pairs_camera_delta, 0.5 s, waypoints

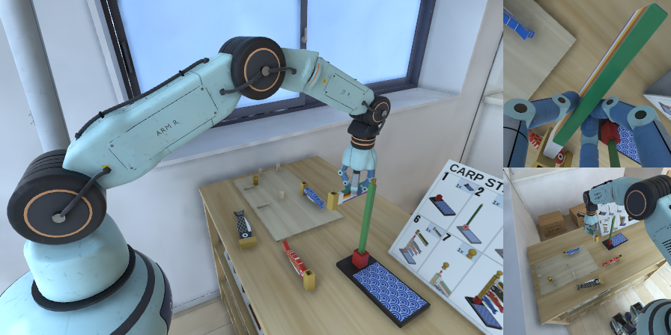R 305 68 790, 5 86 51, 56 40 -73, 7, tips 0 -17 146, 4 7 144, -7 7 143. Base. Camera 606, -7 -88 -47

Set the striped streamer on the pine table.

position x=+5 y=+74 z=+41 grip=+7 thumb thumb_x=+0 thumb_y=+26 thumb_z=-15 index index_x=-23 index_y=-18 index_z=-22 middle middle_x=+21 middle_y=-15 middle_z=-18 | base forward=+0 left=+0 turn_left=+0.0
